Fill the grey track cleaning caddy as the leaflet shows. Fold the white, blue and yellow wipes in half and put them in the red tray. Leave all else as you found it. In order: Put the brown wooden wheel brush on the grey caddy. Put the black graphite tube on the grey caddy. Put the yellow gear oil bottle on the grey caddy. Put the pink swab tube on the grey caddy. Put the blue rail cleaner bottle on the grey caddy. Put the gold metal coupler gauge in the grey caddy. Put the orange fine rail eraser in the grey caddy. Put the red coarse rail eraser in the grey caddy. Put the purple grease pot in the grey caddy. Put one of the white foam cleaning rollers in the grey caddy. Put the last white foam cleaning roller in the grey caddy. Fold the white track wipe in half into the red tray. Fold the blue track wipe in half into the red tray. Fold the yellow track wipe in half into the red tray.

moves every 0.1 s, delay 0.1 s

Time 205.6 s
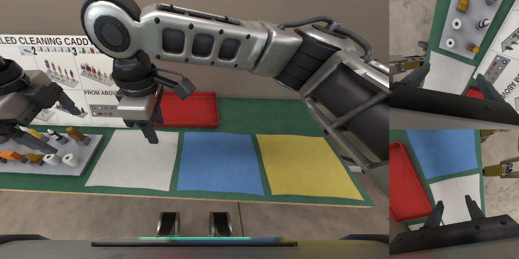C552 R477567299500600500495500400052e547526305 L419566299500600501492499600110e374508241 E500552

L492502495500495498500e496510488
L494502495500496497500e497511489
L495502496500496497500e497511490
L497503496500497497500e497514492
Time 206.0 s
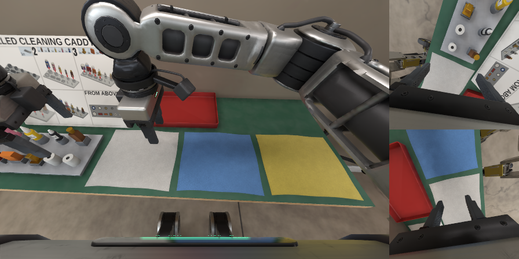C552 R477568299500600500495500400052e547526305 L415567297503600502485499599110e372513236 E500552

L499504497500497497500e497515494
L502504497500498497500e498515497
L504504498500499497500e498516499
L506504499499501497500e498516502
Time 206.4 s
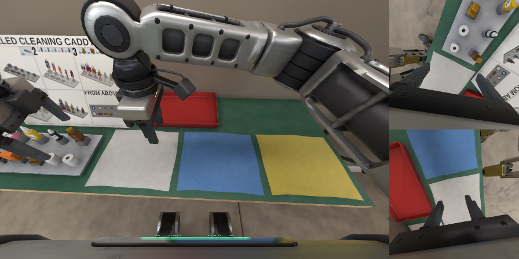C552 R477567299500600500495500400052e548526305 L415568295508600502480499598110e371519234 E500552

L507504501499502497500e498515505
L508503501499502497500e500514508
L509502502500502498500e500514508
L510502503500503498500
